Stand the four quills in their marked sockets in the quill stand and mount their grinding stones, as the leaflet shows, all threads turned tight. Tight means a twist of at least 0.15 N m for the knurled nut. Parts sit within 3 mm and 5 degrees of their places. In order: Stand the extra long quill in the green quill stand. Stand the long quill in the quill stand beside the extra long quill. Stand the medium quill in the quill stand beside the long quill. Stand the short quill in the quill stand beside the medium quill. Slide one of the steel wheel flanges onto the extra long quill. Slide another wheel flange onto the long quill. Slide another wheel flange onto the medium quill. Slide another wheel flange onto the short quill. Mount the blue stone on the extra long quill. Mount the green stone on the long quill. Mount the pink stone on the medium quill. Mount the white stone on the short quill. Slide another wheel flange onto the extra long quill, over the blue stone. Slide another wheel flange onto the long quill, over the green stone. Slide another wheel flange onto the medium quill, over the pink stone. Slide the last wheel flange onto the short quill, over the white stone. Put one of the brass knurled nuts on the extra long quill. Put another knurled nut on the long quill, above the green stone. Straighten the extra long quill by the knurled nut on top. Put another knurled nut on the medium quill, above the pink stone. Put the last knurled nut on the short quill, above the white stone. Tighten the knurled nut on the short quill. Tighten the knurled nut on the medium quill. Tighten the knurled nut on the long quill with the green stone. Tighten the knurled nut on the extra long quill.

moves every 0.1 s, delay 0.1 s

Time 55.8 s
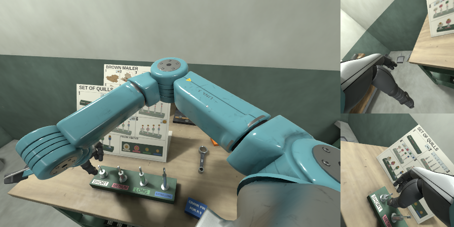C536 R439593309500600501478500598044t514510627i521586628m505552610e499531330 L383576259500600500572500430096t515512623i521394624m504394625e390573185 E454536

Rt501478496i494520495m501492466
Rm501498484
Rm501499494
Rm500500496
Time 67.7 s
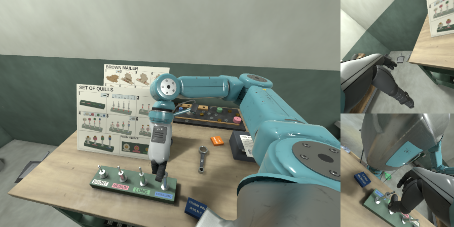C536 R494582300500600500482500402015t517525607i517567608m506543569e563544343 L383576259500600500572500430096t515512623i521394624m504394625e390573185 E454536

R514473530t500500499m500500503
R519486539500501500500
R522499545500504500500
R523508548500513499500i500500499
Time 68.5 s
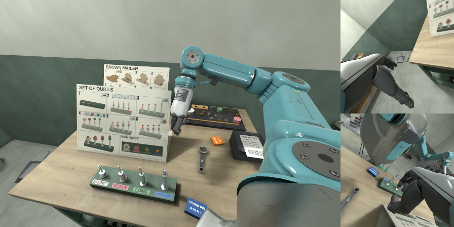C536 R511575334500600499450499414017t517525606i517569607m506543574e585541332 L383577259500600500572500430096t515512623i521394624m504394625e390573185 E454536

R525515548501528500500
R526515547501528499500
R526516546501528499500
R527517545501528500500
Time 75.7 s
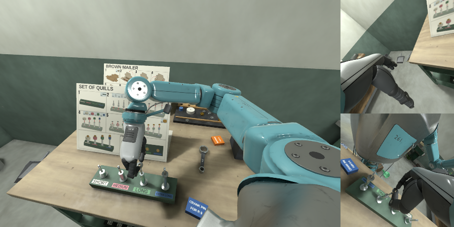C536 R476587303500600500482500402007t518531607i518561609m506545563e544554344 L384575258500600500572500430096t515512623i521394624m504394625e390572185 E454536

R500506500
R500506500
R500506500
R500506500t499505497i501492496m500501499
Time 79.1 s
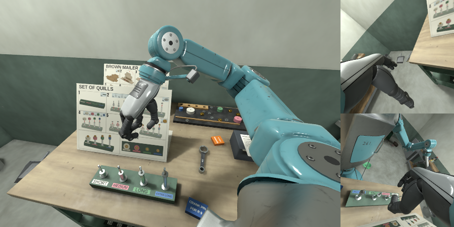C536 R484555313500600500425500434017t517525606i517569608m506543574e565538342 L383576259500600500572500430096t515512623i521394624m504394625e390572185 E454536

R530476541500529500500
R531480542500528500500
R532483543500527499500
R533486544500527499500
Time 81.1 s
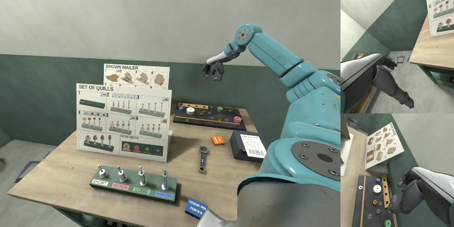C536 R551560402499600499439500579017t517525606i517569608m506543574e595538325 L383576259500600500572500430096t515512623i521394624m504394625e390572185 E454536

R523536534501512499500
R521538531501511500500
R518541527501510500500
R516543524500510499500
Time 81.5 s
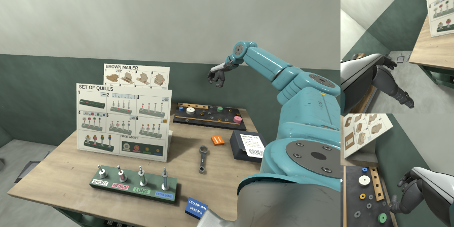C536 R562577418499600500456500590017t517525606i517569608m506543574e590541329 L383576259500600500572500430096t515512623i521394624m504394625e390572185 E454536

R512545520500510499500
R509547515501509499500e490508508
R505548510501508499500e492507505
R503547506501508500500
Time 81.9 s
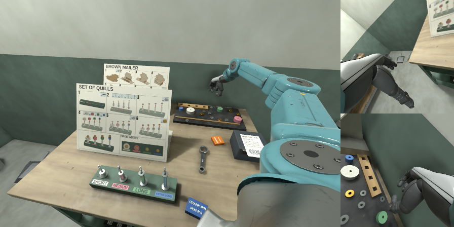C536 R568596425500600499470500595017t517525606i517569608m506543574e585545333 L383576259500600500572500430096t515512623i521394624m504394625e390572185 E454536

R500543503501507500500
R500536501500506500500
R500521500
R500509501
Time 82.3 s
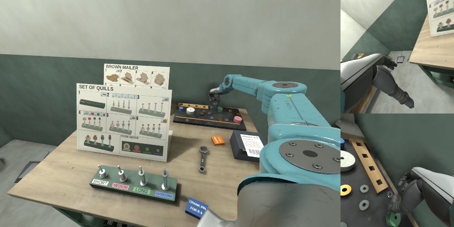C536 R568612427500600500479500598016t517525606i517568608m506543574e582548334 L383575259500600500572500430096t515512623i521394624m504394625e390572185 E454536

hold
hold
R500508501t500502500i500498500
R500514501t501505500i501495500
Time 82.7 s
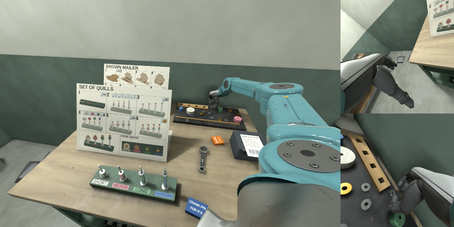C536 R568613427500600501479499598016t517525606i517568607m506543574e582549334 L383575259500600500572500430096t515512623i521394624m504394625e390572185 E454536

R499512500
R499506500i501495500
Rt500502500i500495500
Rt500502500i500495500
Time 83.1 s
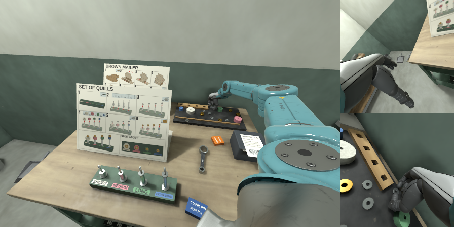C536 R568617427500600500479500598008t517530606i518562608m506543574e581550335 L383575259500600500572500430096t515512623i521394624m504394625e390572185 E454536

Rt500503500i500495500
Rt500500499i500499499m500500499
Rt501502499i501497498m500500497
R500499500
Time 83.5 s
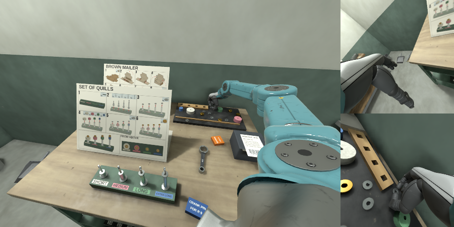C536 R568617427500600500479500598007t517530606i518560608m506543574e581550335 L383575259500600500572500430096t515512623i521394624m504394625e390572185 E454536

R500489500500498500500t500504499i501495498m500500497
R500476499500494500500t500504498i501494498m500500497
R499460498500489500500t500505498m500500497
R496449496500485500500t500506497i501493497m500500497
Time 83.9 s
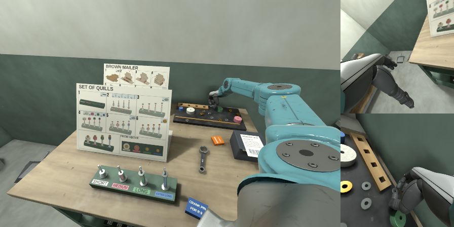C536 R568610426500600500473500596006t518531607i518560608m506543570e583547334 L383575259500600500572500430096t515512623i521394624m504394625e390572185 E454536

R491446490500482500500m500500497
R485448484500481500500m500500497
R481451478500482500500
R476455474500482500500m500500497
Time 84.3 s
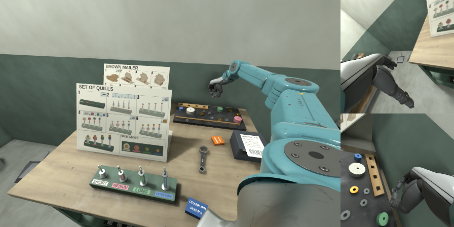C536 R564591422500600500452500588005t518532607i518560609m506544566e586543332 L383575259500600500572500430096t515512623i521394624m504394625e390572185 E454536

R472460470499481500500
R469464467499481500500
R467468465499481501500t499505497m500501499
R465471463499481501500
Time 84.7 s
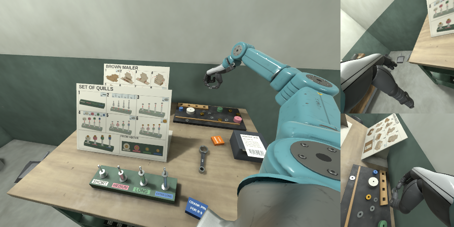C536 R552571408501600501428500569005t518532607i518560609m506544564e592539327 L383576259500600500572500430096t515512623i521394624m504394625e390572185 E454536

R465474462499480500500
R464476462499480500500
R463478461499479501500
R462480460499479501500
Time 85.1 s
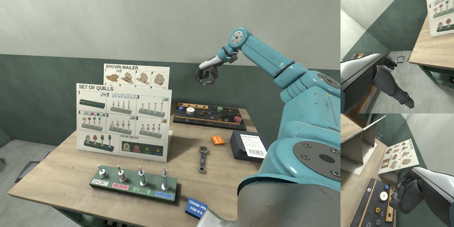C536 R537560392500600501411500546006t518532607i518560609m506544563e592539327 L383575259500600500572500430096t515512623i521394624m504394625e390572185 E454536

R461482459499479500500
R461484458499479500500
R460488458499478500500
R460491458499478500500e485498512
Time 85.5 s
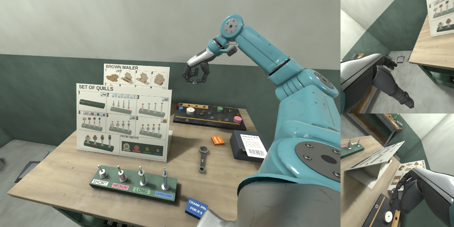C536 R521552375500600501401500517006t518532607i518560609m506544563e588538330 L383575259500600500572500430096t515512623i521394624m504394625e390572185 E454536

R460494458498477500500e483497512
R461496457498477501500e481497513
R461500458499477501500e479499513
R460503458500477500500e474499514
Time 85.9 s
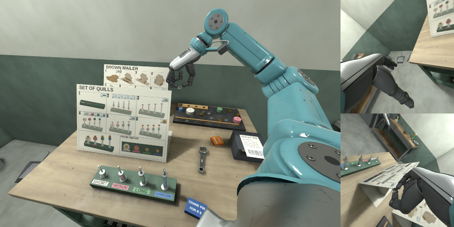C536 R506551359500600500401500487006t518532607i518560609m506544563e582538334 L383576259500600500572500430096t515512623i521394624m504394625e390573185 E454536

R460505458499476500500
R461508458499476500500
R462512459499476500500
R462514459499475501500
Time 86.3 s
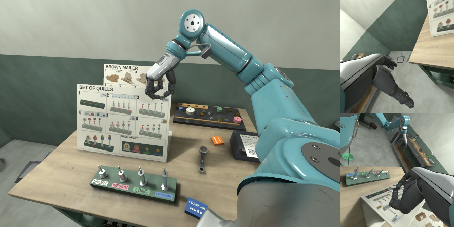C536 R488553339501600501413501450006t518532607i518560609m506544563e565539342 L383576259500600500572500430096t515512623i521394624m504394625e390573185 E454536

R463515460500475501500e459503510
R464516461500475500500e455504508
R466518463500475500500e453506505
R469522466499474500500e455509502
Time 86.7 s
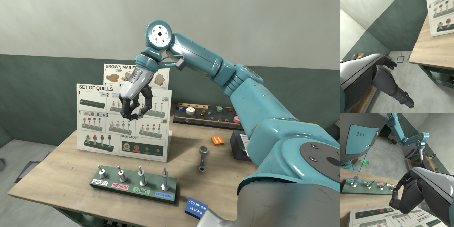C536 R472559322501600500438501422006t518532607i518560609m506544563e546540345 L383576259500600500572500430096t515512623i521394624m504394625e390572185 E454536

R473525470499474501500
R476528474500474501500
R480531479500474500500
R485534484500474500500
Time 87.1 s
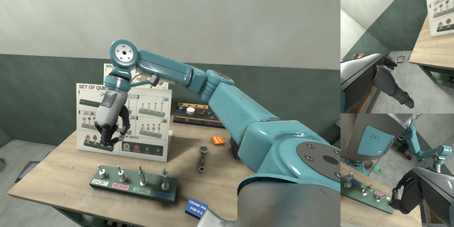C536 R461570310500600500472500404006t518532607i518560609m506544563e528546343 L384575258500600500572500430096t515512623i521394624m504394625e390572185 E454536

R491535490500474501500
R496534495500474501500
R499531498500478500500e483511493
R499527500501484500500
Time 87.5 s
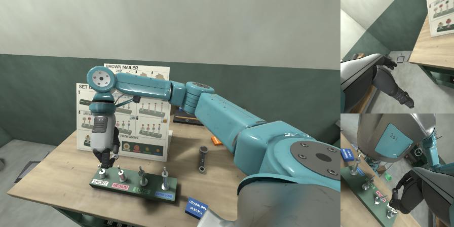C536 R458585306500600499510499401006t518532607i518560609m506544563e518552340 L383575258500600500572500430096t515512623i521394624m504394625e390572185 E454536

R500516500501492500500
hold
R500500500
R500500500500500500500
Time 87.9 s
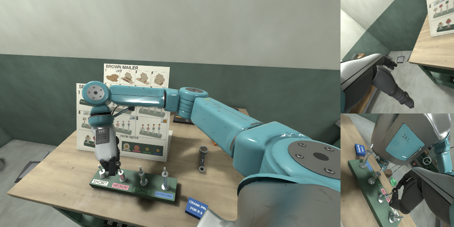C536 R457591306500600500521500402006t518532607i518560609m506544563e517554339 L383575259500600500572500430096t515512623i521394624m504394625e390572185 E454536

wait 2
R500501500
R499503500i501492495m500501500
R499505500
R500506500
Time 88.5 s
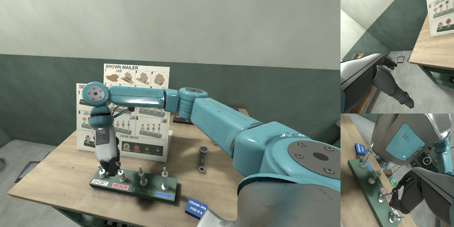C536 R457592306500600500521500402006t518532607i518560608m506545563e517555339 L383575259500600500572500430096t515512623i521394624m504394625e390572185 E454536

R500506500
R500505501
R500505501
R500506500
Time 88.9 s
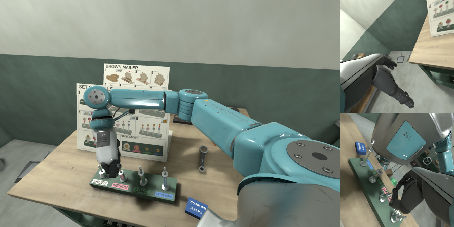C536 R457594306500600500521500402006t518532607i518560608m506545563e517556339 L383575259500600500572500430096t515512623i521394624m504394625e390572185 E454536

R500506500
R500506500
R500506500
R500506500
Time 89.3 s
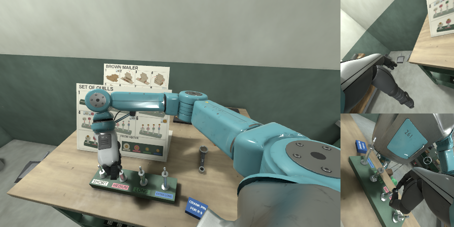C536 R457597306500600500521500402006t518532607i518560608m506545563e517557339 L383575259500600500572500430096t515512623i521394624m504394625e390572185 E454536

R500506500
R500506500
R500505500
R500505500
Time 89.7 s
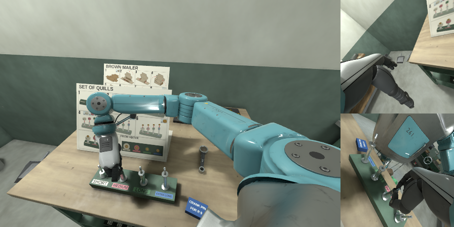C536 R457599306500600500521500402006t518532607i518560608m506545563e517558338 L383575259500600500572500430096t515512623i521394624m504394625e390572185 E454536

R500506500
R500506500
R500506500
R500504500
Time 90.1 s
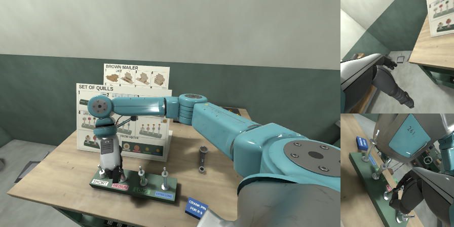C536 R457602306500600500521500402006t518532607i518560608m506545563e517560338 L383575259500600500572500430096t515512623i521394624m504394625e390572185 E454536

hold
hold
R500499500t499503499i501495498
R500498500t500501500i500499500
R500496500t500499500i500501500
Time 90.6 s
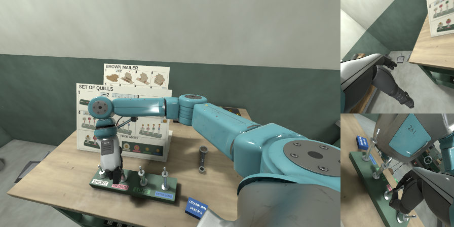C536 R457602306500600500521500402006t518531607i518560608m506545563e517560338 L383575259500600500572500430096t515512623i521394624m504394625e390572185 E454536

R500493500t500498500i500502500
R500481500t500497500i500503500
R500468500t500494501i499507500m500499504e498482503
R502459500t500495499i499507499m500498507
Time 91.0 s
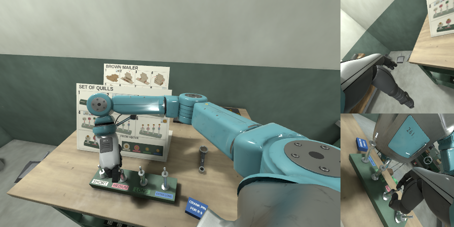C536 R457596306500600500521500402010t518529607i518562609m506545563e517556339 L383575259500600500572500430096t515512623i521394624m504394625e390572185 E454536

R506456501m500498508
R519462504m500500506
R534471507t499500500m500500504
R545485510
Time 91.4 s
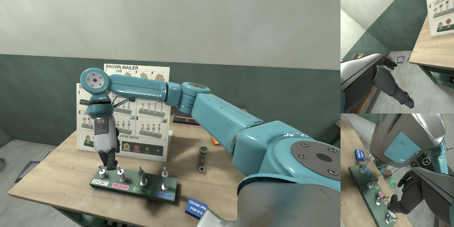C536 R463579307500600500521500402017t518525606i517569608m506543572e523549342 L383576259500600500572500430096t515512623i521394624m504394625e390572185 E454536

R551496511m500500502e549498509
R554505512e555500506
R555509512e557501502
R555511512
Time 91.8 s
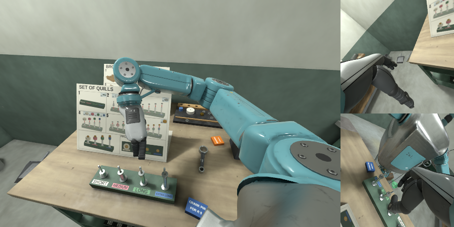C536 R484578312499600500520501402017t517525607i517569608m506543574e545549345 L383576259500600500572500430096t515512623i521394624m504394625e390573185 E454536

R555511512
R555512514500502499500
R554512516500505499500
R552511519500516499500
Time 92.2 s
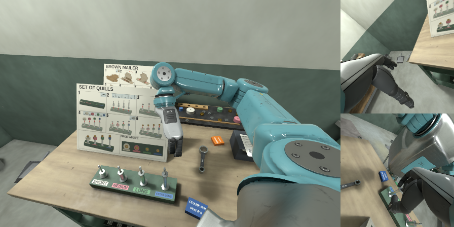C536 R508583318499600500518501402017t517525607i517569608m506543574e571548339 L383576259500600500572500430096t515512623i521394624m504394625e390572185 E454536

R550511522499527499500
R549511525500532500500
R547512528500533500500
R545512531500534499500e537478461
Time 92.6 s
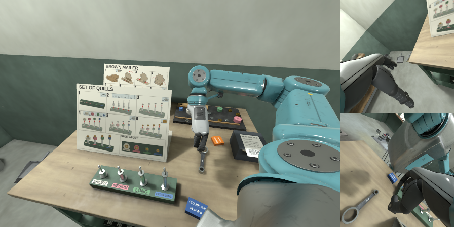C536 R529588327499600500480500402017t517525607i517569608m506543574e597538323 L383576259500600500572500430096t515512623i521394624m504394625e390572185 E454536

R543511534500534499500e528486466
R541511537501533500500e519488473
R538511539501533500500e513491480
R535511541500533499500
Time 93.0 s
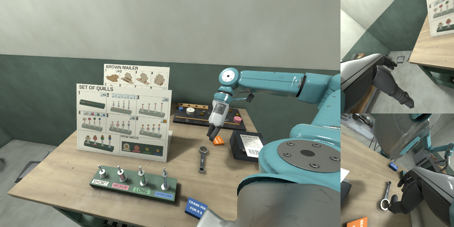C536 R545592340499600500440499420017t517525607i517569608m506543574e605533313 L383576259500600500572500430096t515512623i521394624m504394625e390572185 E454536

R534510543500533499500
R532511545501533499500
R529511546501533500500
R528511547501533500500
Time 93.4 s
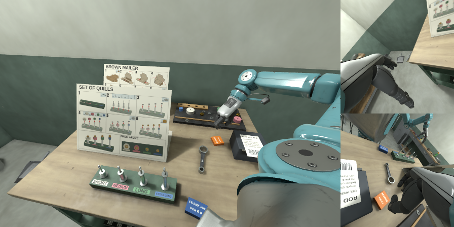C536 R561597361500600499407500464017t517525607i517569608m506543574e606533310 L383576259500600500572500430096t515512623i521394624m504394625e390573185 E454536

R528510547501533499500
R527511547501533499500
R526512546500533500500
R524516542500533500500
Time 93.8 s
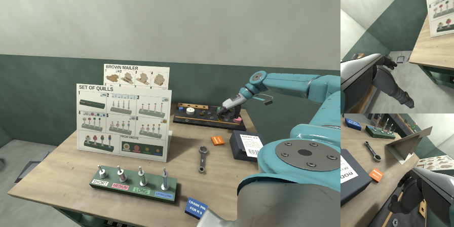C536 R574602381500600500401500512017t517525607i517569608m506543574e603536315 L383576259500600500572500430096t515512623i521394624m504394625e390572185 E454536

R520520536501532500500
R512524523501528499500
R505525511501521499500
R499517503501511500500
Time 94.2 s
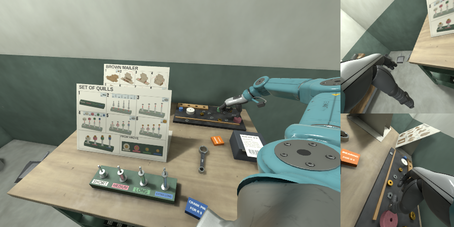C536 R582611393500600499415501553017t517525607i517569608m506543574e601538317 L383576259500600500572500430096t515512623i521394624m504394625e390572185 E454536

hold
R498501500500501500500
R499500500
hold
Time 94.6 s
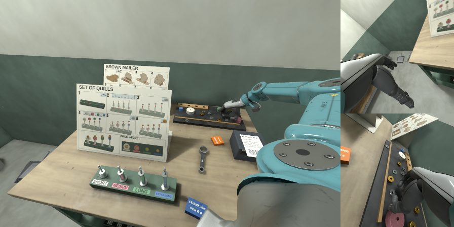C536 R581614394500600500419500559017t517525607i517569608m506543574e602538317 L383576259500600500572500430096t515512623i521394624m504394625e390572185 E454536

hold
hold
R499507500t501505500i501495500
R499513500
R499511500i501495500
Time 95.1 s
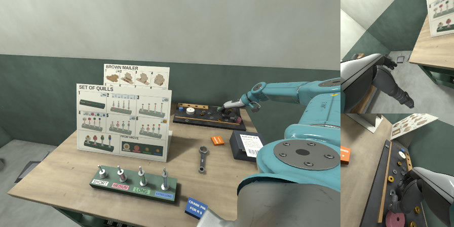C536 R581616394500600500419500558013t517527607i518566608m506543574e601539318 L383576259500600500572500430096t515512623i521394624m504394625e390573185 E454536

R500505500t500502500i500495500
Ri500495500
Rt500502500i500495500
Rt500501500i500499500
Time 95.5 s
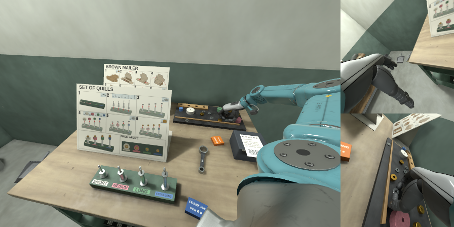C536 R581618394500600500419500558007t517530607i518561608m506543574e601539319 L383576259500600500572500430096t515512623i521394624m504394625e390573185 E454536

Rt500501499i500499499m500500499
Rt500502498i500497498m500500497
R500499500500499500500
R500489499500497500500t501504499i501496499m500500497
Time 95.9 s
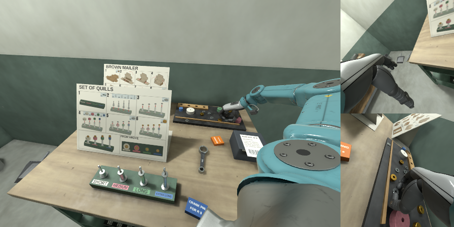C536 R581617394500600500419500558007t517530606i518560607m507544572e601539318 L383576259500600500572500430096t515512623i521394624m504394625e390572185 E454536

R497479496500494500500t501504498i501495498m500500497
R488475483500488500500t500503499i500496499m500500497
R477476470500483500500m500500497
R470482461500481500500i501496498m500500497
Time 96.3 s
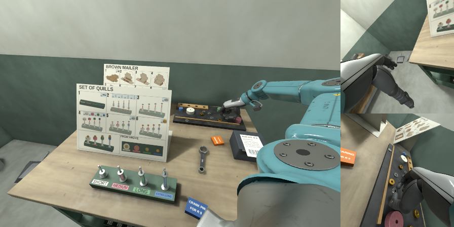C536 R577609389500600500412500547006t518531607i518560608m507544569e604535313 L383576259500600500572500430096t515512623i521394624m504394625e390572185 E454536

R466488457499481500500t500503498i501495498m500500497
R465491455499481501500i501495497m500500497
R464492455499480501500t500504497i501494497
R464492455499480501500t500505497m500501498
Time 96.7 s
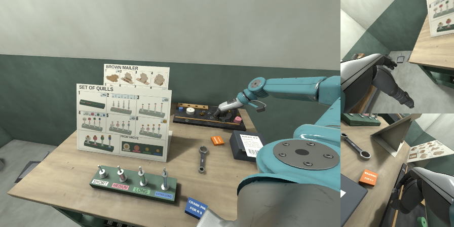C536 R563604371500600501402500521006t518531607i518560608m507544565e608529306 L383576259500600500572500430096t515512623i521394624m504394625e390572185 E454536

R464492455499480500500
R463492455499481500500
R462491457499481501500m500501499
R460491459499480501500
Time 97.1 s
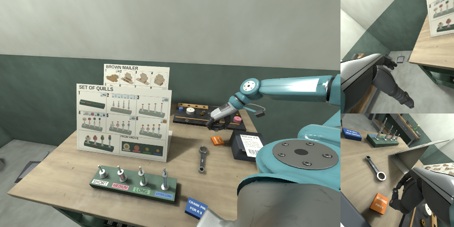C536 R550601354501600500400501496006t518532607i518560608m507545564e609527303 L383576259500600500572500430096t515512623i521394624m504394625e390572185 E454536

R458492461500480501500
R456492464500481500500
R455491466499481500500
R452491469499481500500
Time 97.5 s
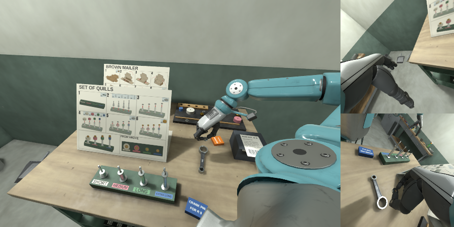C536 R530597336501600501407501464007t518532607i518560608m507545563e606529310 L383576259500600500572500430096t515512623i521394624m504394625e390572185 E454536

R451491472499481501500
R449491475499481501500
R448491477500481501500
R446491480500481501500
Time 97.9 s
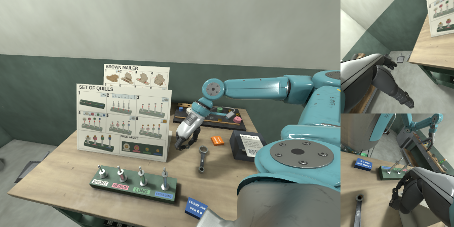C536 R509593324500600500420500439007t518532607i518560608m507545563e592541327 L383576259500600500572500430096t515512623i521394624m504394625e390572185 E454536

R446491483500481500500
R445491486500481500500
R444491488500481501500e425523525
R443492489500481501500e423514517
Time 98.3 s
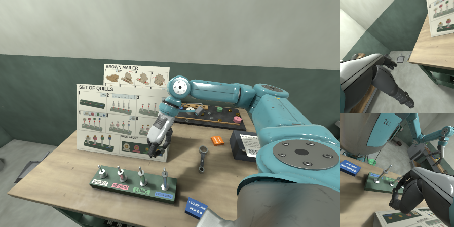C536 R486589317500600500441500420007t518532607i518560608m507545563e562555341 L383576259500600500572500430096t515512623i521394624m504394625e390573185 E454536

R443492490500481500500e423507509
R444491490500481500500
R445492490500480501500
R446496491500480501500
